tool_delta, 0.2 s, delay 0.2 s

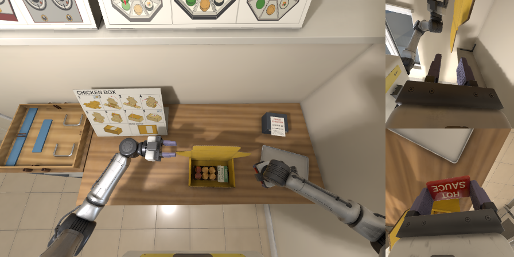R 324 749 59, 11 99 4, 33 0 -94, 79. L -80 618 149, 100 -1 -2, 2 0 100, 35. Base. Head 0 69. Camera 885, 0 93 36, 100 0 0

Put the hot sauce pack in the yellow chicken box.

R422472488497500522497 L500500500 B500500500
